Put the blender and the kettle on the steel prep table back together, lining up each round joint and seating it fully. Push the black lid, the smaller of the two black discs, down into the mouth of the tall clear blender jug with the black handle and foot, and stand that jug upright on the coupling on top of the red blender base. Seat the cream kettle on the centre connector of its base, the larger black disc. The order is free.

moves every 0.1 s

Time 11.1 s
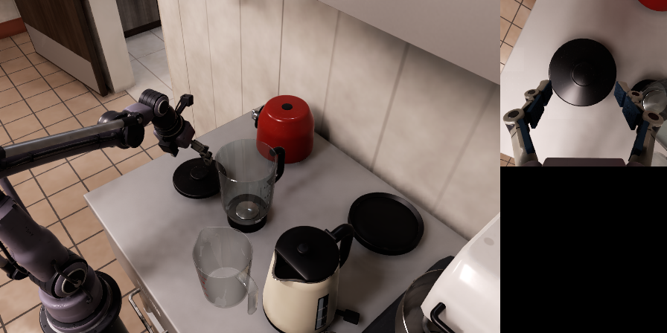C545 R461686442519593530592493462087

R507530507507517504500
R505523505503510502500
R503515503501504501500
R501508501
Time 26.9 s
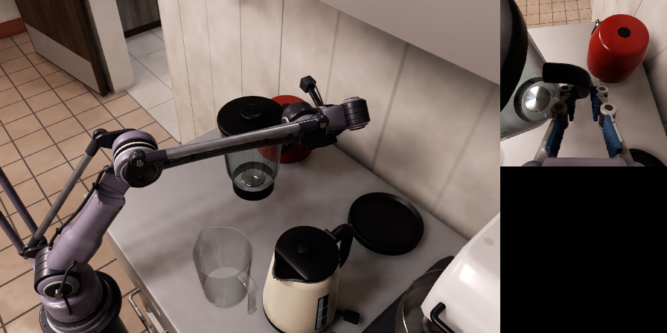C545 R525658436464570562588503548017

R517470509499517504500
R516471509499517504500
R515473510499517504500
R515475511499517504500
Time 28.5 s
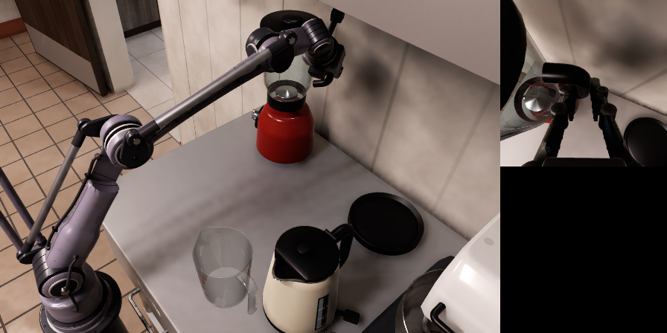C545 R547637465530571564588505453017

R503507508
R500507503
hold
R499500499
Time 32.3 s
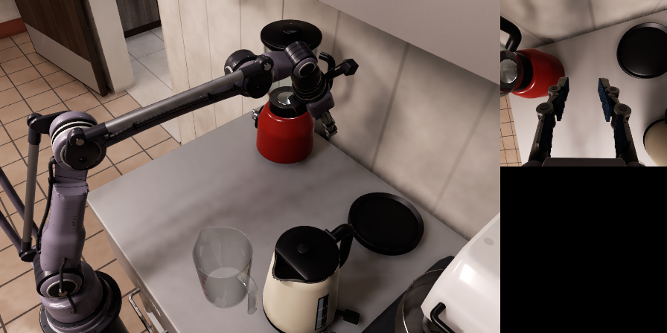C545 R540650429532589533538519410043

R499523463493530510500
R499523464492531508500
R499522464492531507500
R499522464493532505500
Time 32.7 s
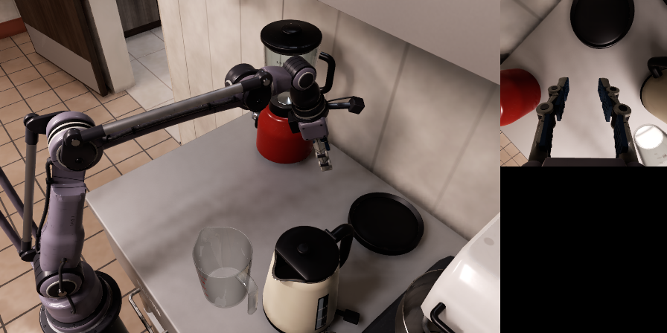C545 R540660413531595507491511401043

R500522464493532502500
R500521465493532501500
R500521466493532499500
R501521467493532497500
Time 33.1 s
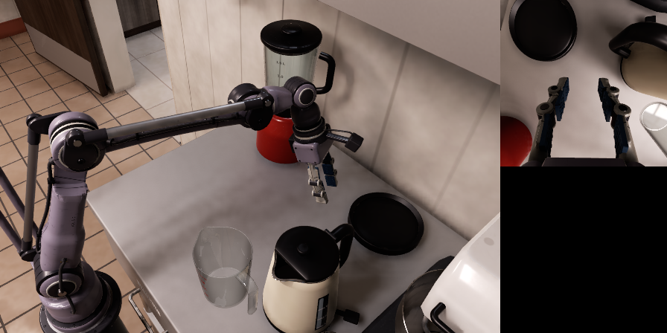C545 R540668400530594486451503413043

R502521468493530496500
R504519472495523497500
R505517476497515497500
R505513483498508498500
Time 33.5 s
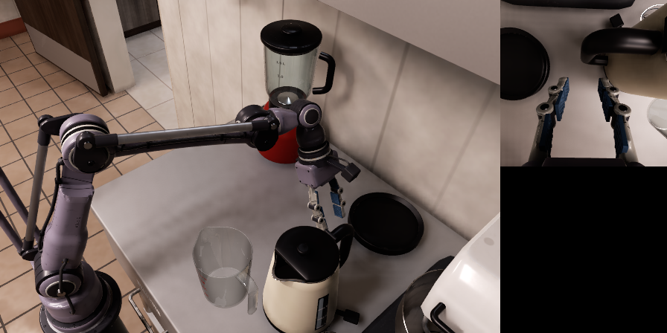C545 R541677386527591468423501437043

R503508490
R502503496
R501501499
hold
hold
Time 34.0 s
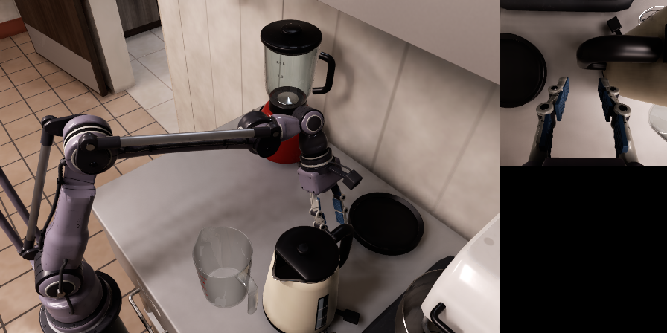C545 R542679384527591467422500437043

R504505495
R509511489
R512515485
R512516485
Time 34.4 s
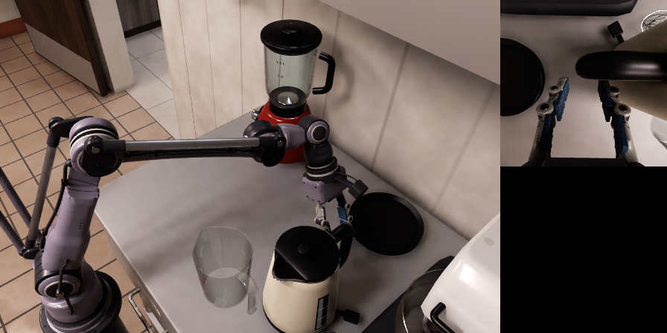C545 R545683380527591467422500437043

R510513487
R508510490
R506506493
R504504495
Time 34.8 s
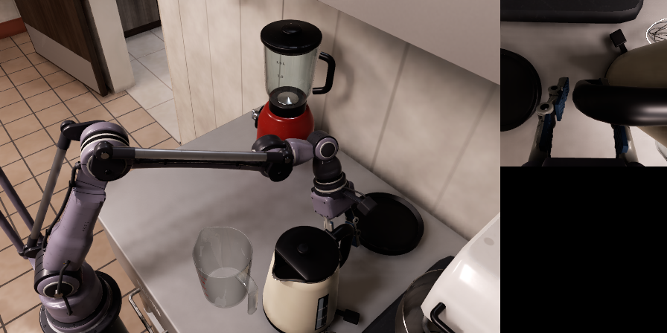C545 R549688376527591467422500437043

hold
hold
R500500500500500500460
R500500500500500500460
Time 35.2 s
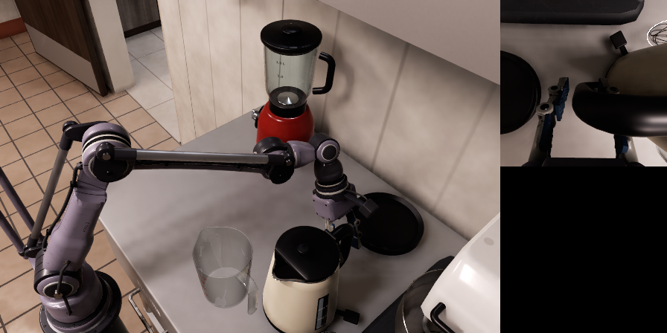C545 R549688375527591467422500437039

R500500500500500500460
hold
hold
hold
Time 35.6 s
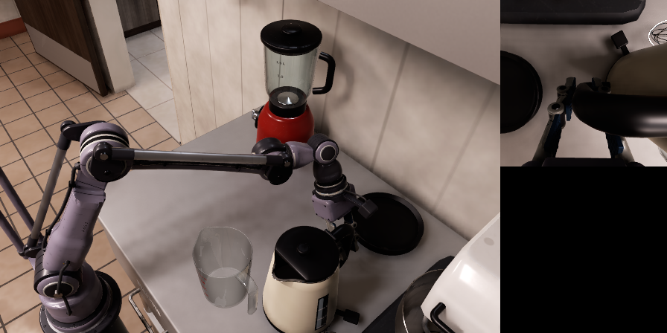C545 R549688375528591468422502437023

hold
hold
R500497500
R500493500
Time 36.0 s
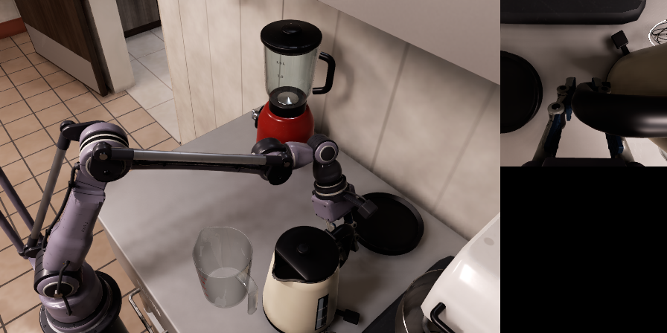C545 R549688375528591469422503437023

R500486500
R499481499
R498479499
R498476501
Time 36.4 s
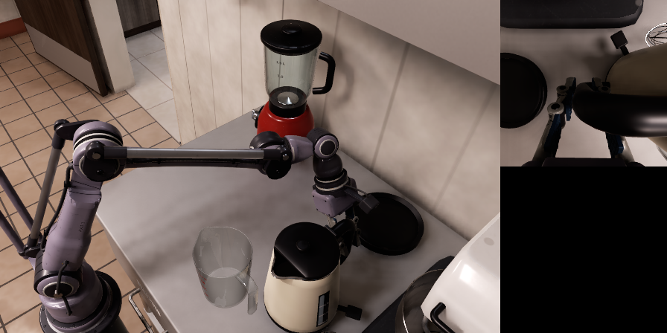C545 R550682375529591470422505438023

R499478501
R499484500
hold
R499495500
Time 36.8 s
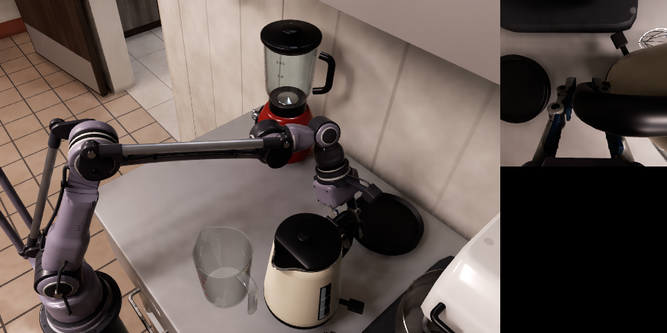C545 R549677375529591470422504437023

R499496500
R499496500495500505500
R499497500495500506500
R499497501495500506500
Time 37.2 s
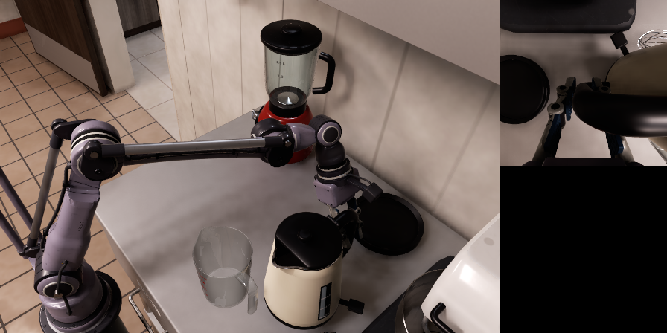C545 R550677375528591468422502437023

hold
R499496500
hold
R499496500496500505500
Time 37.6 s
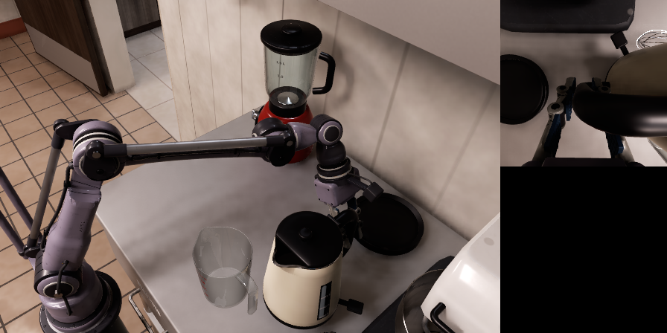C545 R549677375527591468422501437023

R502496505496499505500
R507496512496497504500
R509496520497492504500
R507495527497487504500
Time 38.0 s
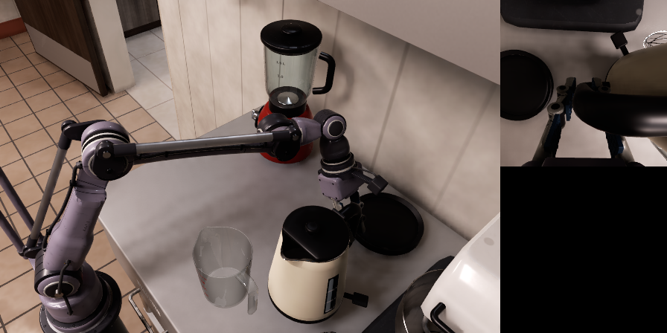C545 R552677379528591468424500435023

R504495530497483504500
R502495529497482503500
R500495526497482503500
R499496525497482504500
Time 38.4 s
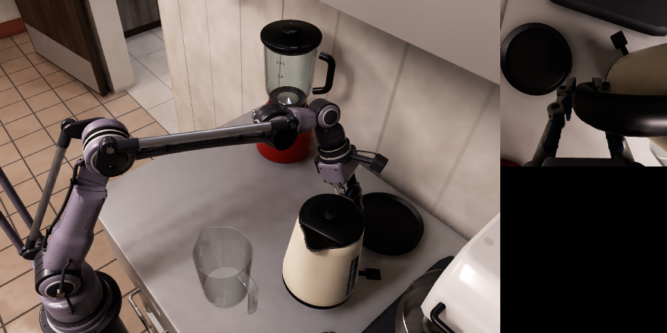C545 R554676391534591477443500418023

R499496524497482504500
R499495523497482503500
R498495521496482502500
R497495520496482502500
